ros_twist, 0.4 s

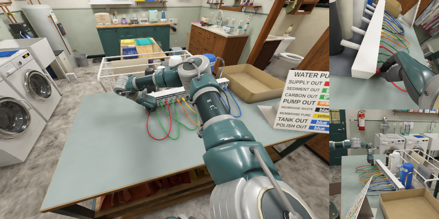R 589 -287 898, 13 -8 -99, -52 -85 0, 1, tips 15 38 125, 21 55 126, 7 54 127, -10 43 56, -22 42 51. Base. Head -36 43. Camera 121 -51 1381, 59 -43 -68, -59 -81 0

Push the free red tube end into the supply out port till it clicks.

twist: {linear: {x: 0.005, y: 0.003, z: 0.002}, angular: {x: -0.01, y: -0.01, z: -0.06}}
gripper: {position: 0.024}
thumb: {thumb_x: -0.012, thumb_y: -0.133, thumb_z: 0.047}
index: {index_x: 0.007, index_y: 0.086, index_z: 0.020}
middle: {middle_x: 0.005, middle_y: 0.087, middle_z: 0.024}
ring: {ring_x: 0.000, ring_y: -0.005, ring_z: 0.017}
little: {little_x: -0.001, little_y: -0.006, little_z: 0.014}
cmd_vel: {linear: {x: 0.000, y: 0.000}, angular: {z: 0.000}}
head: {pan: 0.00, tilt: 0.00}
